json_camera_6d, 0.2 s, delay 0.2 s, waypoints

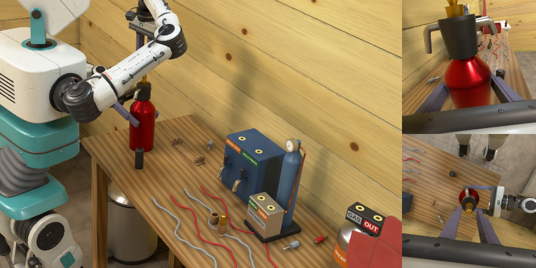R -196 -241 2026, -9 87 49, -72 -40 58, 38. L -201 -56 2119, 70 64 -32, -63 34 -70, 91. Base. Camera 1131, 9 -87 -49
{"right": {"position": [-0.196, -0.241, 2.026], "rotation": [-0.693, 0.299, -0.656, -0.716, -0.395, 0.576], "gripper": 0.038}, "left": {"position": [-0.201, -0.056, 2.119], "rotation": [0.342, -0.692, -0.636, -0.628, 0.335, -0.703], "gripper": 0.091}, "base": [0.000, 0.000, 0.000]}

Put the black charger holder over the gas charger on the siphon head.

{"right": {"position": [-0.191, -0.241, 1.956], "rotation": [-0.552, 0.367, -0.749, -0.830, -0.335, 0.447], "gripper": 0.052}, "left": {"position": [-0.201, -0.055, 2.118], "rotation": [0.346, -0.692, -0.633, -0.625, 0.333, -0.706], "gripper": 0.075}, "base": [0.000, 0.000, 0.000]}
